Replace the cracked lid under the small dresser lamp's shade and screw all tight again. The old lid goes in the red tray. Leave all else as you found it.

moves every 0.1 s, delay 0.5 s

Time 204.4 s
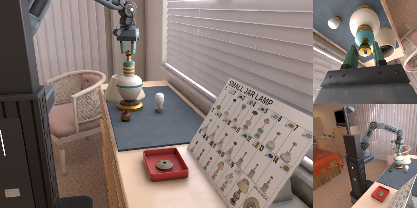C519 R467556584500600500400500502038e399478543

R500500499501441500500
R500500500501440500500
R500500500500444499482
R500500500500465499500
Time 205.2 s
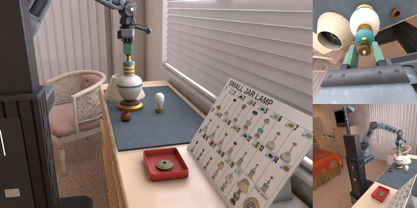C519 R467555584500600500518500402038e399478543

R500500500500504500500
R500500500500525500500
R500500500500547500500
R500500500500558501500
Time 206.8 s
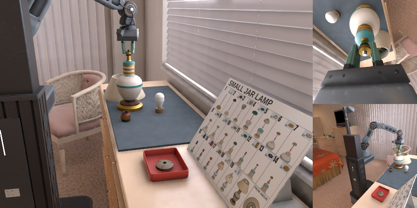C519 R467556584500600500404500529029e398478543

R500500500500560500500
R500500500500560500500
R500500500500560500500
R500500500500560500500
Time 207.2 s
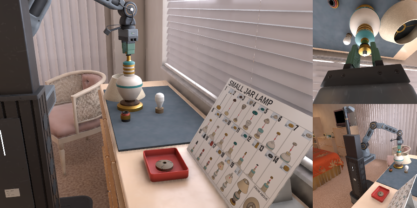C519 R467556584500600500463500593029e399478543

R500500500500560500500
R500500500500560500500
R500500500500560500500
R500500500500561500500
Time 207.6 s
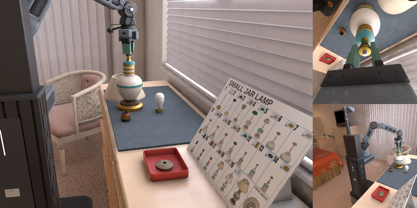C519 R467556584500600500550500587029e399478543

R500500500500560500500
R500500500500560500500
R500500500500556500500
R500500500500536500500
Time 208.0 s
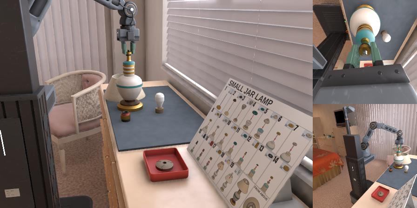C519 R467556584500600500599500514029e399478543

hold
R500500500500502500500
hold
hold
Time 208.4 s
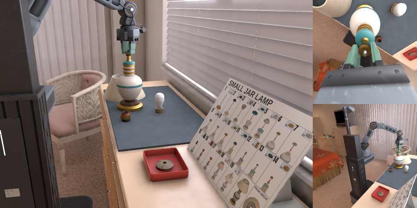C519 R467556584500600500574500433029e399478543

R500500500500500500510
R500500500500500500509
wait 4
R500500500500496500500
R500500500500475500500
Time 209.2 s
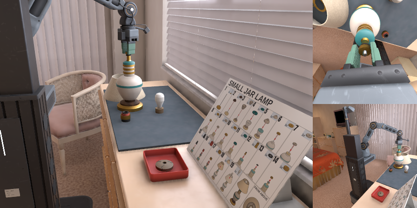C519 R467556584500600500566500425029e399478543

R500500500500452500500
R500500500500442500500
R500500500500440500500
R500500500500440500500
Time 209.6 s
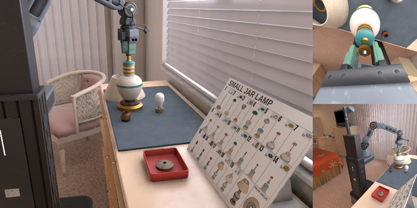C519 R467556584500600500567500426038e399478543

R499500500500440500500
R499500500500440500500
R500500500500440500500
R501500500500440500500
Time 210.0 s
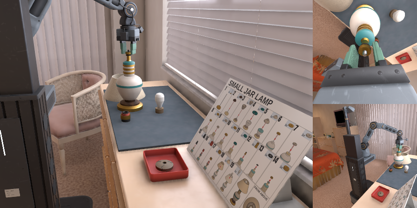C519 R467556584500600500599500485038e399478543

R500500500500440500500
R500500500500441500500
R500499500500440500500
R500500500500439500500
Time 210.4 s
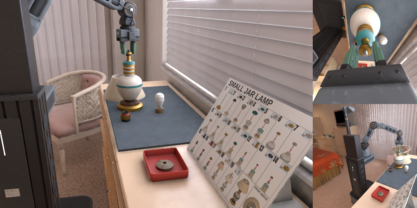C519 R467556584500600500573500569038e398478543

R500500500500440500500
R500500500500440500500
R500500500500440500500
R500500500500440500500
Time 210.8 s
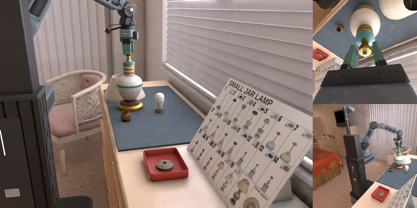C519 R467556584500600500492500600038e398478543

R500500500500439500500
R500500500500439500500
R500500500500440500500
R500500500500440500500
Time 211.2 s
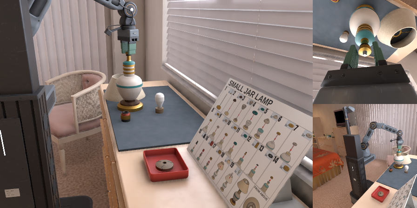C519 R467556584500600501417500556038e399478543

R500500500500439499500
R500500500500440499500
R499499500500441500500
R500500500500441500500
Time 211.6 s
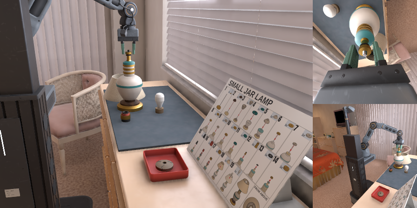C519 R467556584500600500405500470038e399478543

R500500500500443500482
R500500500500464500500
hold
hold
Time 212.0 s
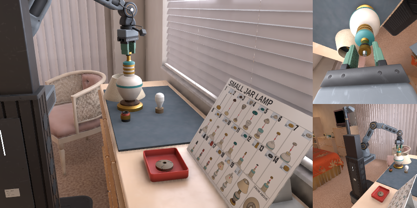C519 R467556584500600500464500407038e399478543

R500500500500500500500
hold
R500500500500504500500
R500500500500525500500
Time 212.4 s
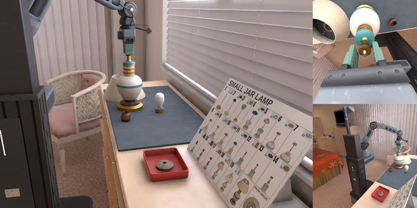C519 R467556584500600500529500404035e399478543

R500500500500548500500
R500500500500558500500
R500500500500559500500
R500500500500560500500
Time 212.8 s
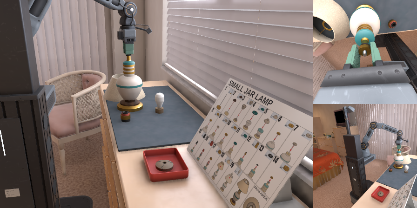C519 R467556584500600500528500404029e399478543

R500500500500561500500
R500500500500560500500
R500500500500560500500
R500500500500561500500
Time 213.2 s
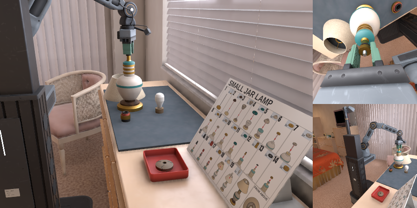C519 R467556584500600500461500408029e399478543

R500500499500561500500
R500500499500560500500
R500500500500560500500
R500500500500561500500
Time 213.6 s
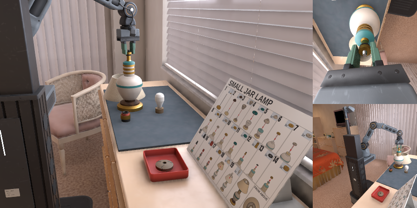C519 R467556584500600500404500473029e399478543

R499500500500560500500
R499500500500560500500
R500500500500560500500
R500500500500560500500
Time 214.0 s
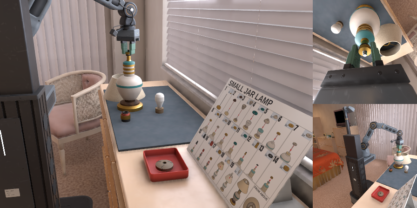C519 R467556584500600500420500559029e399478543

R500500500500561500500
R500500500500560500500
R500500500500560500500
R500500500500560500500
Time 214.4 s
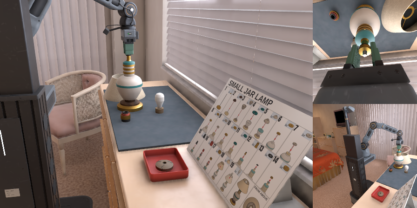C519 R467556584500600500496500600029e399478543

R500500500500561500500
R500500500500560500500
R500500500500560500500
R500500500500560500500
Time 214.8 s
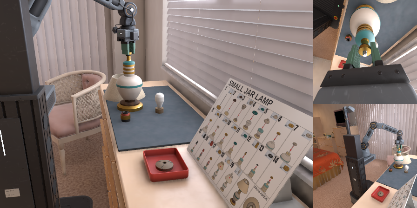C519 R467556584500600500576500565029e399478543

R500500500500556500500
R500500500500534500500
R500500500500513500500
hold
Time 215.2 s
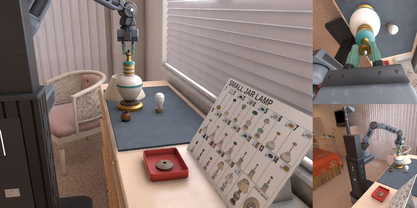C519 R467556584500600500598500481029e399478543

hold
R500500500500500500510
R500500500500500500509
hold
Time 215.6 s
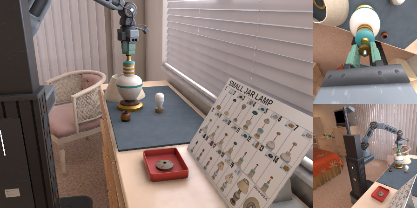C519 R467556584500600500567500426029e399478543

hold
R500500500500496500500
R500500500500475500500
R500500500500452500500
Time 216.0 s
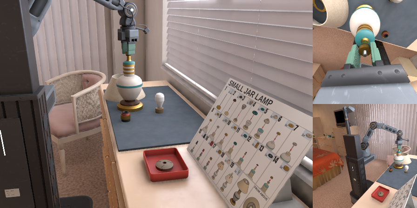C519 R467556584500600500566500425034e399478543

R500500500500442500500
R500500500500440500500
R500500500500440500500
R500500500500440500500
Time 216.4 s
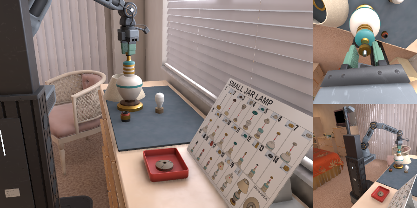C519 R467556584500600500577500436038e399478543

R500500500500440500500
R500500500500439500500
R500499500500440501500
R500499500500441501500
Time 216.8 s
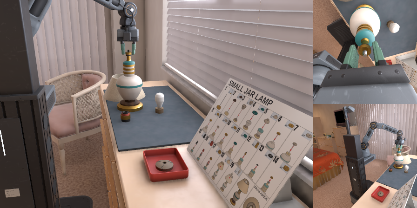C519 R467556584500600500598500519038e399478543

R500500500500440500500
R499500500500440500500
R499500500500441500500
R500500500500440500500
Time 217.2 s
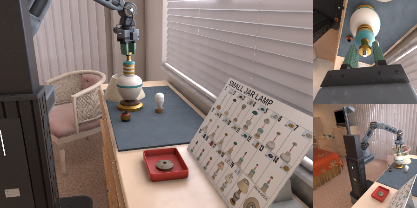C519 R467556584500600500546500589038e399478543

R500500500500439500500
R500500500500439500500
R500500500500440500500
R500500500500440500500
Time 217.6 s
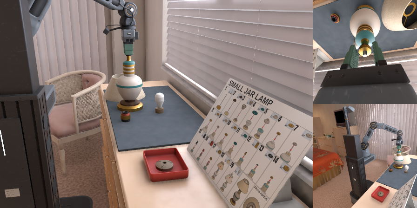C519 R467556584500600500460500592038e399478543

R500500500500441500500
R500500500500440500500
R500500500500440500500
R500500500500440500500
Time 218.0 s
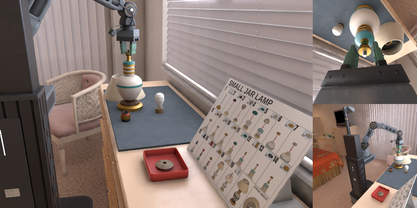C519 R467556584500600500403500524038e399478543

R500500500500440500500
R500500500500440500500
R500500500500440500500
R500500500500445500482
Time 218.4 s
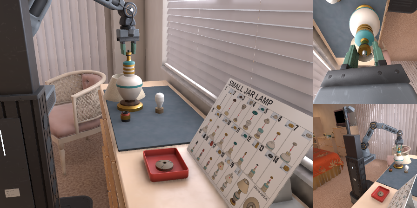C519 R467556584500600500420500440038e399478543

R500500500500466500500
R500500500500487500500
hold
hold
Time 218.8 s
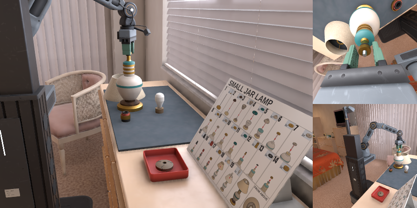C519 R467556584500600500498500400038e399478543

hold
R500500500500505500500
R500500500500526500500
R500500500500548500500
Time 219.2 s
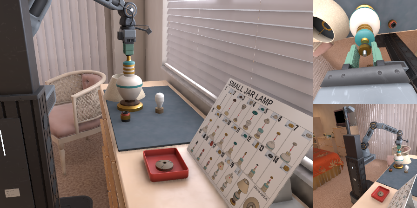C519 R467556584500600500529500404029e399478543

R500500500500558500500
R500500500500559500500
R500500500500560500500
R500500500500560500500
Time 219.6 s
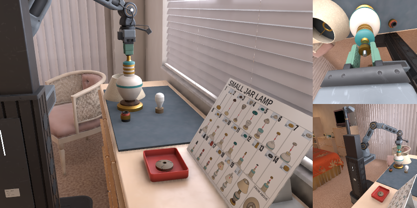C519 R467556584500600500513500401028e399478543

R500500499500560500500
R500500499500560500500
R500500499500560500500
R500500499500560500500
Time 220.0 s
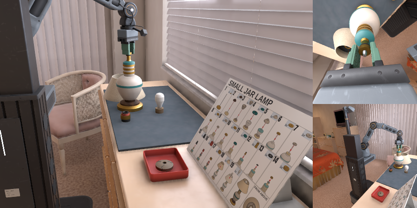C519 R467556584500600500433500426028e399478543

R500500499500560500500
R500500499500560500500
R499500499500561500500
R499500499500561500500
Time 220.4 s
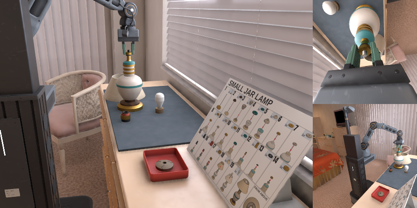C519 R467556584500600500400500507028e399478543

R499500500500560500500
R499500500500560501500
R499500500500560501500
R499500500500560500500
